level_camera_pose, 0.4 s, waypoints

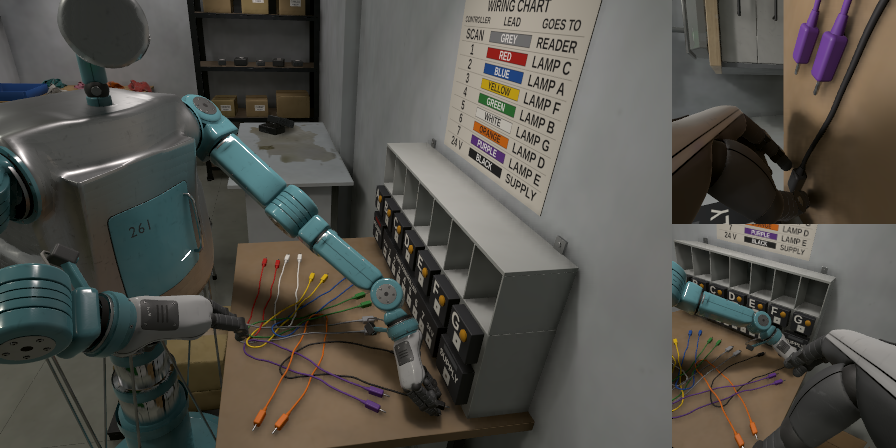R -180 397 430, -6 85 52, 97 -8 24, 96, tips 15 -12 123, 21 106 124, 4 106 125. L 217 677 567, 65 74 -14, 21 0 98, 15, tips 15 -26 124, 15 -68 125, 6 -44 74. Base. Camera 692, 1 46 89, 100 -3 0
R455599357494585552597492524096t500500500i500500500m500500500 L554669392565574486521500598015t500500500i500500500m500500500 B500500500

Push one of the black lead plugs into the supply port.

L554670392565574486521500598015t500501500i500500501m500500499
